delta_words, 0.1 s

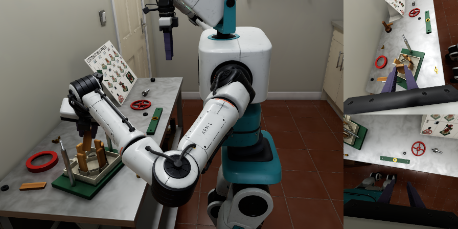R -32 338 1209, 0 100 0, 14 0 99, 43. L -295 440 753, -30 78 56, 95 30 9, 25. Base. Camera 641, -3 46 89, 100 7 0

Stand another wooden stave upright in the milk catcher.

R right 0 L left 1 down 15 near 14 tipaway 4 ccw 8 tipright 9 close 10 B500500500
